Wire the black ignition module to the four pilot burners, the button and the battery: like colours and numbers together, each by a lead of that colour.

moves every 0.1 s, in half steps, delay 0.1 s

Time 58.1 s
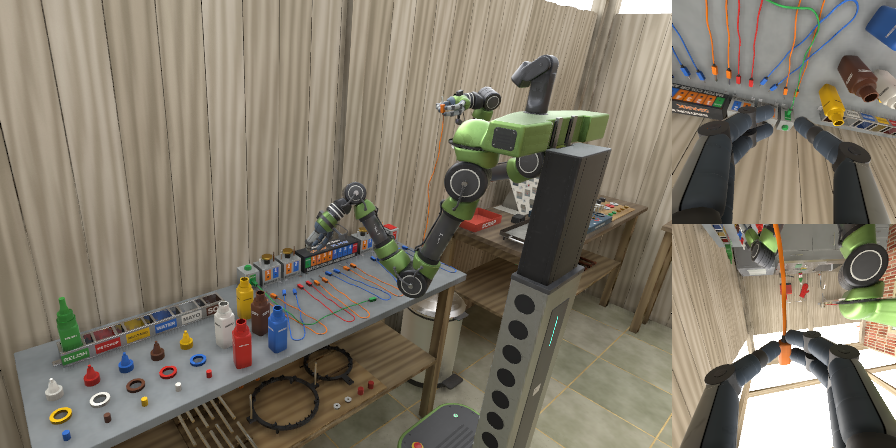C522 R601546652436517425576500435005t500489644i512510646m488512646e645621694 L490658584463590525438497421022t500520645i512481647m488481647e575671559

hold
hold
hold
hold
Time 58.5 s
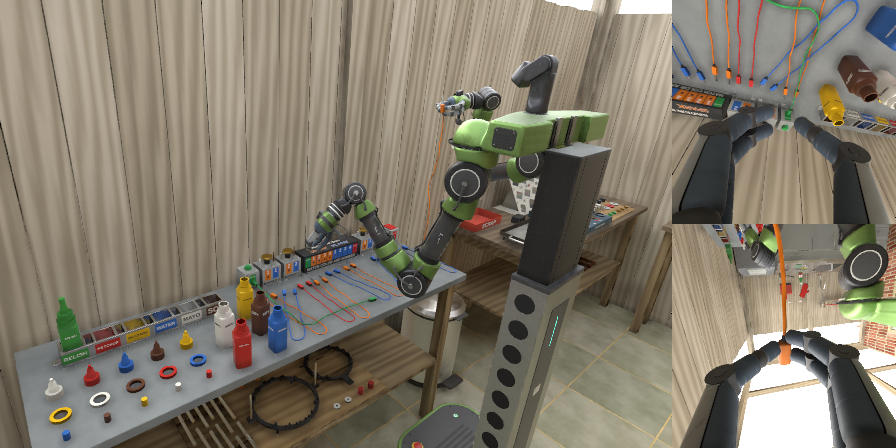C522 R601546652436517425576500435005t500489644i512510646m488512646e645621694 L490658584463590525438497421022t500520645i512481647m488481647e575671559

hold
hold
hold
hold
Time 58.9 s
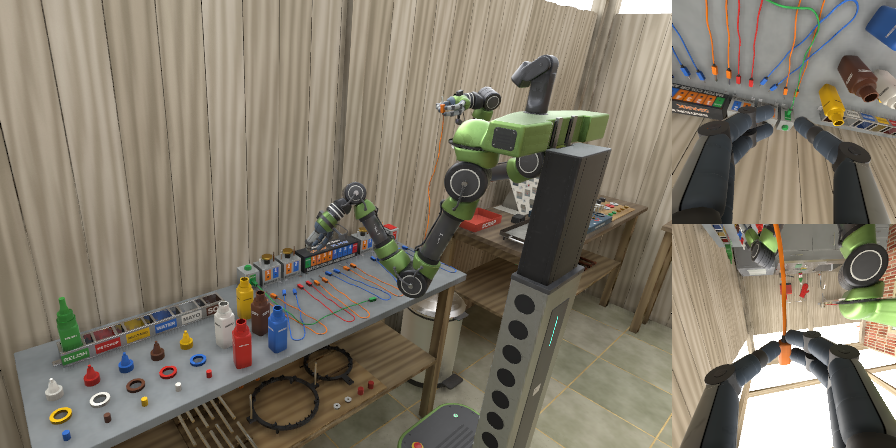C522 R601546652436517425576500435005t500489644i512510646m488512646e645621694 L490658584463590525438497421022t500520645i512481647m488481647e575671559

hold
R501522498
R502546501500502500500
R498574511500506497500
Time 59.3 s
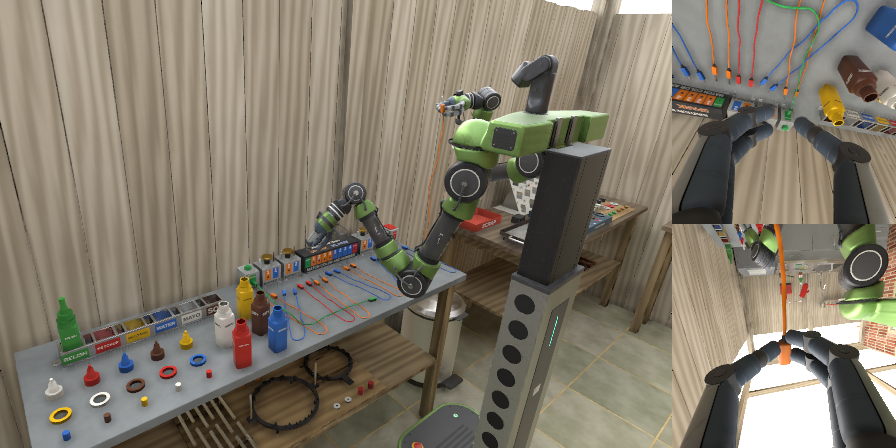C522 R601548652436517425576500435005t500489644i512510646m488512646e646625693 L490658584463590525438497421022t500520645i512481647m488481647e575671559

R495590527498512493500
R491596550495522488500
R487596573490530484500
R485594588489536482500
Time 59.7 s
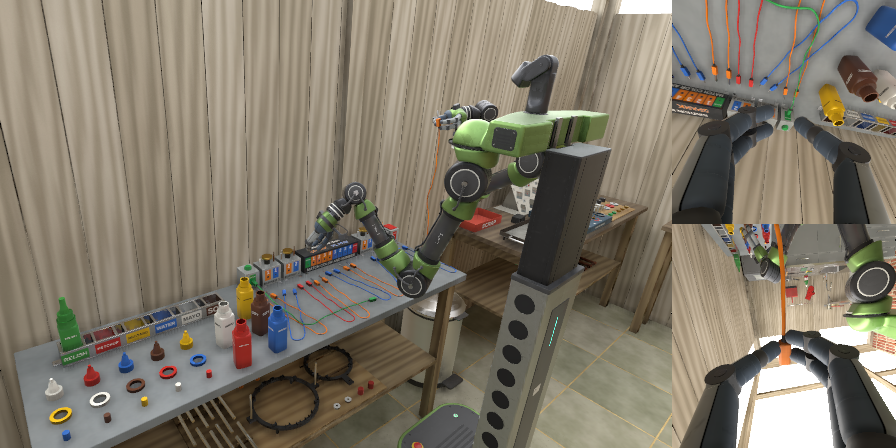C522 R600564658431519431570495429005t500489644i512510646m488512646e652640685 L490658584463590525438497421022t500520645i512481647m488481647e575671559

R484592595489536480500
R483592596490538478500
R483592596493538478500
R486592596495538478500
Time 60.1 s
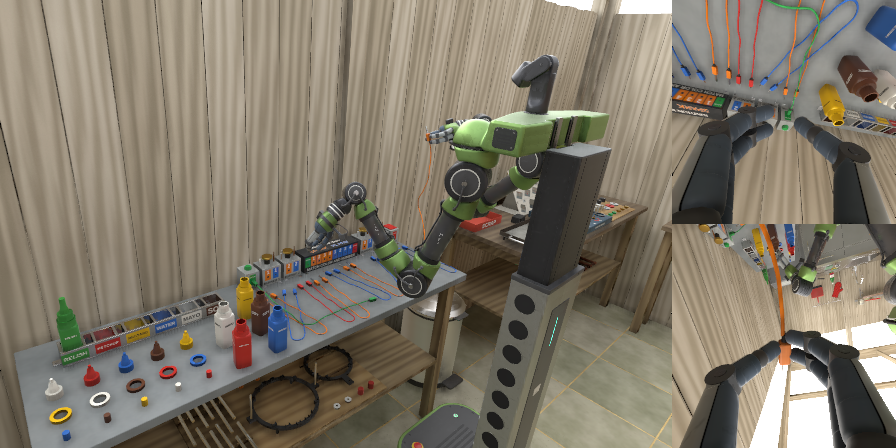C522 R596580676419523446551482416005t500489644i512510646m488512646e657650677 L490658584463590525438497421022t500520645i512481647m488481647e575670559

R489594593498536477500
R493596591500536476500
R498600585501536474500
R507604575501536472500
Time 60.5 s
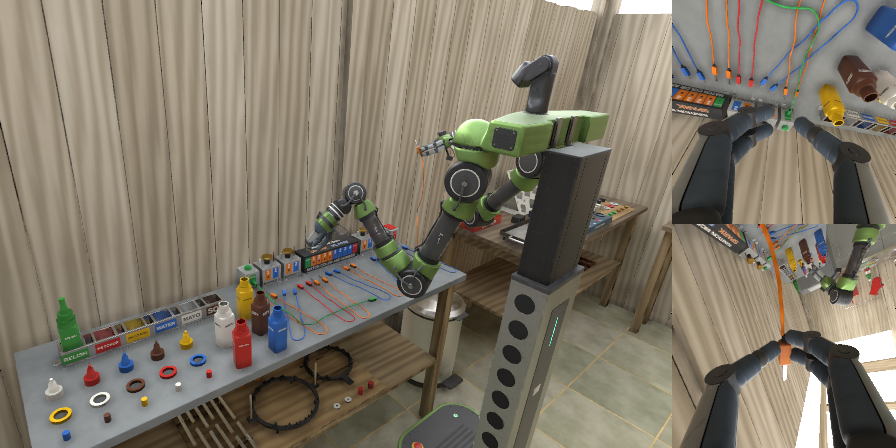C522 R594597693413534463529475408005t500489644i512510646m488512646e660656670 L490658584463590525438497421022t500520645i512481647m488481647e575671559

R516610561500534469500
R525618545502532467500
R531622529502530464500
R523626507501524462500
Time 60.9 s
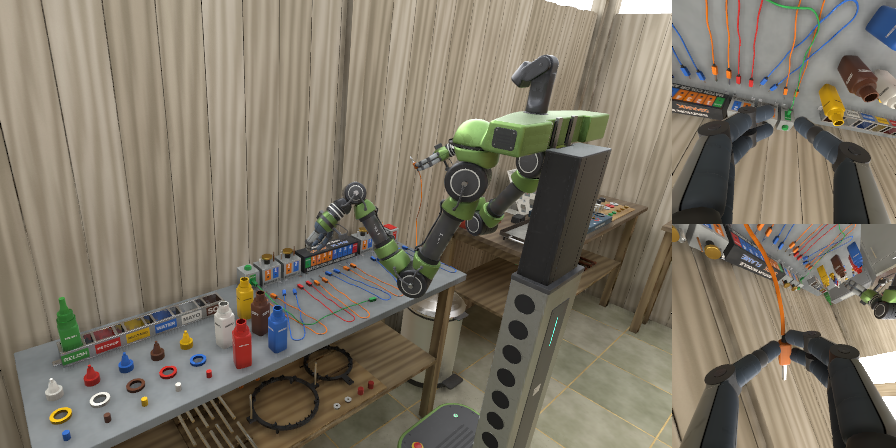C522 R596618704416550481505472404005t500489644i512510646m488512646e663662661 L490658584463590525438497421022t500520645i512481647m488481647e575671559

R510628488500520460500
R491626468499512462500
R476624458497510463500
R466620460496510465500
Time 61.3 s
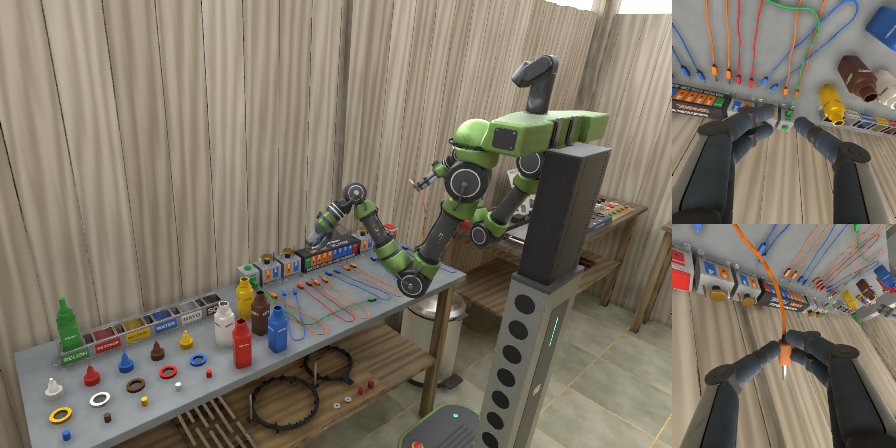C522 R597641702428568489488472405005t500489644i512510646m488512646e664668648 L490658584463590525438497421022t500520645i512481647m488481647e575671559

R464618472496512465500
R465614491496516465500
R467608508497520466500
R466602524497524466500
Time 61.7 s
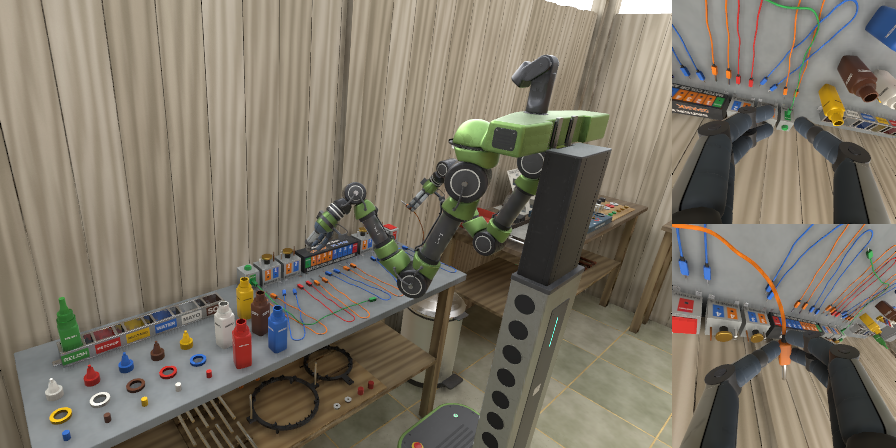C522 R591662698443582492475474407005t500489644i512510646m488512646e663670640 L489658584463590525438497421022t500520645i512481647m488481647e575670559

R467598532498526469500
R467596538496528468500
R469596539495528469500
R469596539492528469500
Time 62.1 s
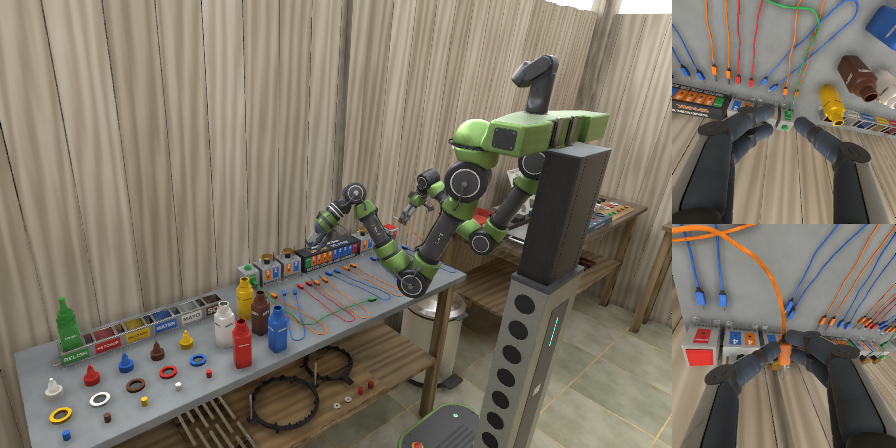C522 R585682705462593498454479414005t500489644i512510646m488512646e656668642 L489658584463590525438497421022t500520645i512481647m488481647e575670559

R469596539491528471500
R470594538491528471500
R472592539491526474500
R476584534493522481500
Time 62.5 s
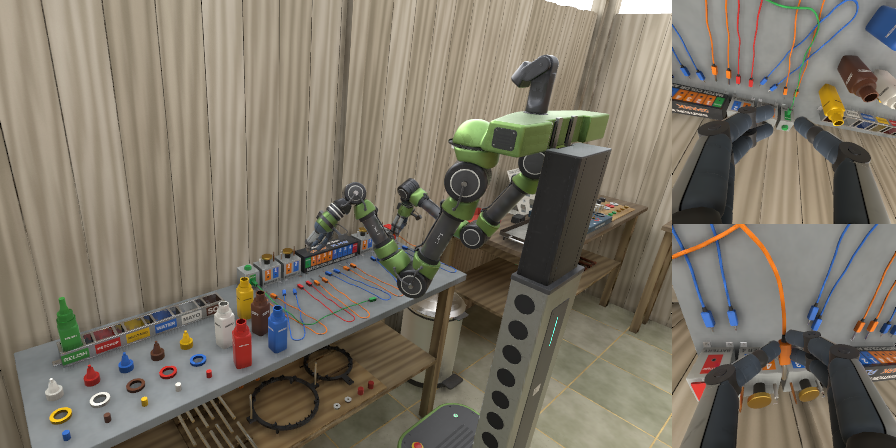C522 R580698711477597497438483423005t500489644i512510646m488512646e646662649 L489658584463590525438497421022t500520645i512481647m488481647e575671559

R478576531495516488500
R483562523
R487546518
R494528510
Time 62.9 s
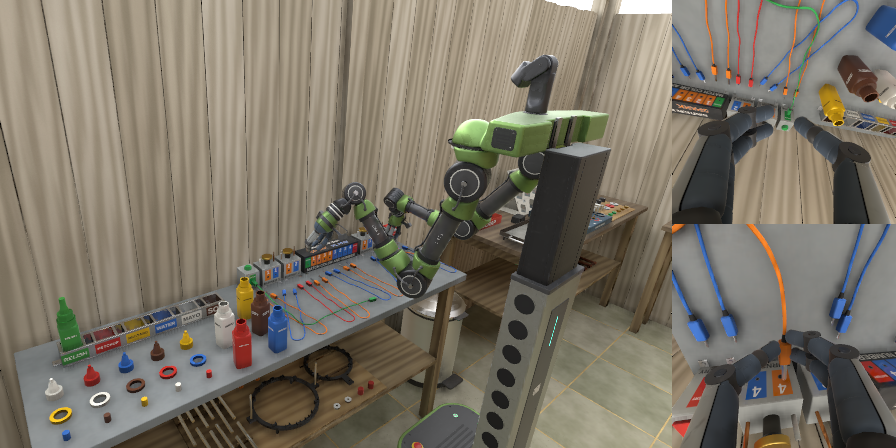C522 R576712717484599496431486429005t500489644i512510646m488512646e640657653 L489658584463590525438497421022t500520645i512481647m488481647e575671559

R499512504500500500500
hold
hold
hold
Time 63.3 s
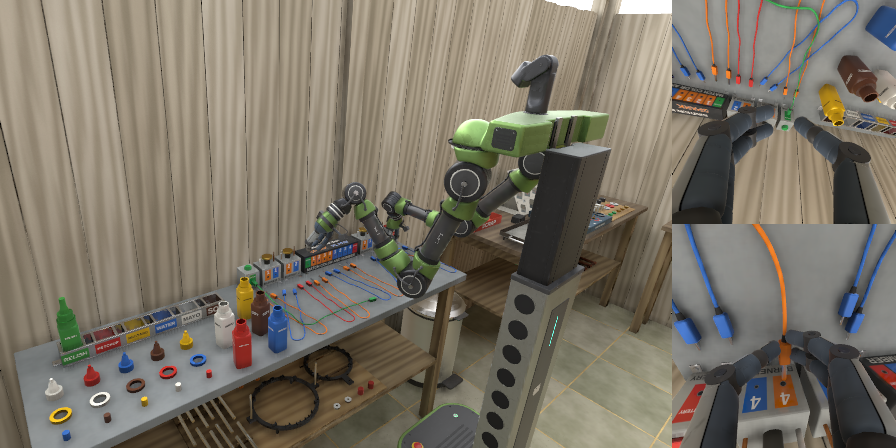C522 R575714718485599496431486429005t500489644i512510646m488512646e640656654 L489658584463590525438497421022t500520645i512481647m488481647e575671559

R496500507
R491504516498500499500
R486502522
R485500521
R490498515
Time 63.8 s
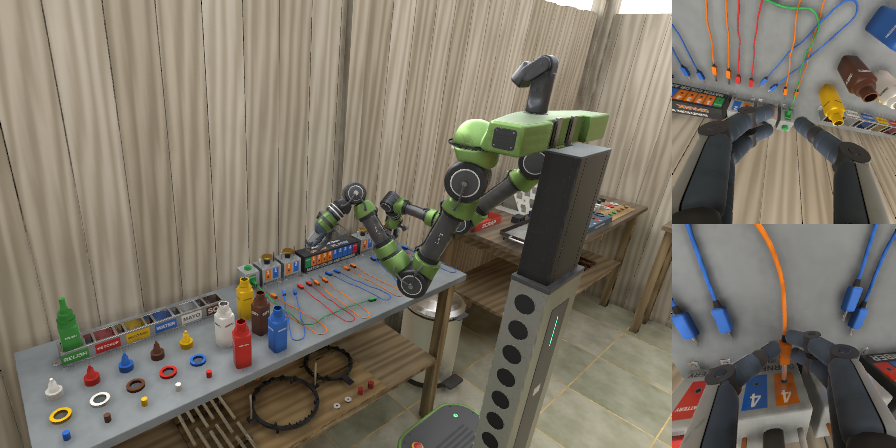C522 R573714721485599495430486429005t500489644i512510646m488512646e636652657 L489658584463590525438497421022t500520645i512481647m488481647e575671559

hold
hold
hold
hold
